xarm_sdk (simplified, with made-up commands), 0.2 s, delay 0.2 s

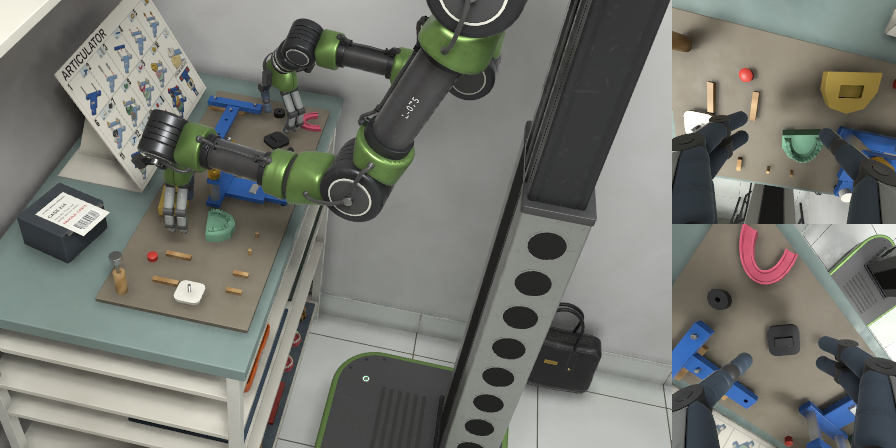R 455 -294 939, 0 0 -100, -79 61 0, 70, tips 0 -43 143, 12 45 146, -12 42 144. L 545 76 953, 0 0 -100, 13 -99 0, 78, tips 0 48 146, 12 -48 147, -12 -47 147. Base. Camera 102 1089 1947, 10 -72 -68, -97 -21 8
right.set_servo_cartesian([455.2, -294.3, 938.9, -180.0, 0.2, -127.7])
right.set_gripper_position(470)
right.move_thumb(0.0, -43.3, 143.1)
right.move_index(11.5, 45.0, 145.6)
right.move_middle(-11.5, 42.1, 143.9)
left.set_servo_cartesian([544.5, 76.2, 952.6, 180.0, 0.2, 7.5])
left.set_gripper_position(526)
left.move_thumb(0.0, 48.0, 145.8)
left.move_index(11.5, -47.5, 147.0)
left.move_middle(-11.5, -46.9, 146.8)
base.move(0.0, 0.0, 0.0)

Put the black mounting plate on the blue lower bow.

right.set_servo_cartesian([455.2, -294.3, 938.8, -180.0, 0.2, -127.7])
right.set_gripper_position(307)
right.move_thumb(0.0, -31.9, 129.9)
right.move_index(11.5, 29.6, 130.6)
right.move_middle(-11.5, 30.4, 130.3)
left.set_gripper_position(529)
left.move_thumb(0.0, 48.3, 145.8)
left.move_index(11.5, -47.9, 147.0)
left.move_middle(-11.5, -47.3, 146.8)
